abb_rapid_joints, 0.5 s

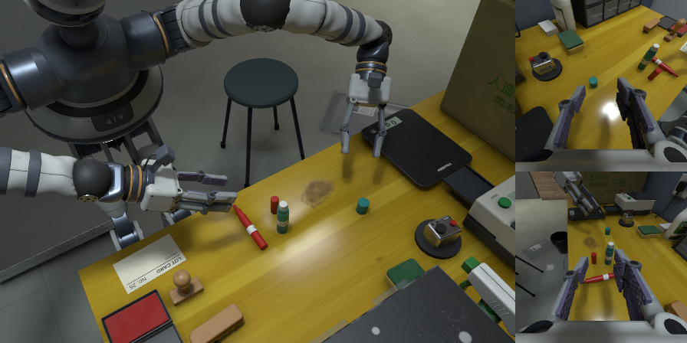R joints 145 25 53 115 -52 3 159, 430 96 891, 24 86 -45, 97 -25 4, 43. L joints 147 8 -62 94 92 -93 47, 469 405 866, 56 -51 -65, -65 -76 4, 52. Torso joints 369. Camera 892 -90 1516, -56 33 -76, 52 85 -3
T_ROB_R: MoveAbsJ [145.0,25.4,53.2,115.2,-51.7,3.4,158.7], vmax, fine, tool0;
T_ROB_R: g_MoveTo 42.8;
T_ROB_L: MoveAbsJ [146.6,8.3,-61.6,94.4,92.4,-93.4,46.8], vmax, fine, tool0;
T_ROB_L: g_MoveTo 52.0;
Set_torso [369.3];

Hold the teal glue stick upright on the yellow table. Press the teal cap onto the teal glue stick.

T_ROB_R: MoveAbsJ [134.7,12.3,55.0,97.4,-38.7,0.1,148.7], vmax, fine, tool0;
T_ROB_R: g_MoveTo 37.6;
T_ROB_L: MoveAbsJ [140.1,15.1,-53.3,86.2,98.2,-91.9,41.9], vmax, fine, tool0;
T_ROB_L: g_MoveTo 47.8;
